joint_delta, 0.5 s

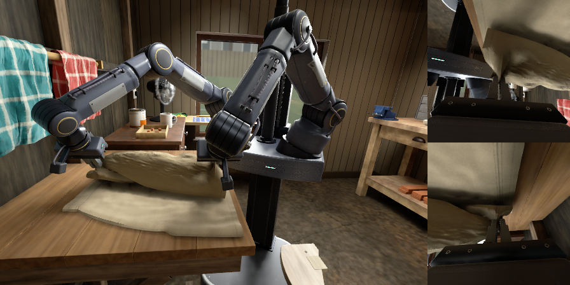R joints 9 61 -13 52 -34 94 -37, 505 -429 899, -55 -33 -77, 52 -85 0, 6. L joints -37 65 -30 79 47 93 32, 373 -76 942, -71 -43 -56, 52 -85 0, 4. Torso joints 526. Base. Camera 877 153 1156, -87 -40 -28, -43 90 4

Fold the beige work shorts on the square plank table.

R495550497434499537497502 L546541505443494526490497 B500500500
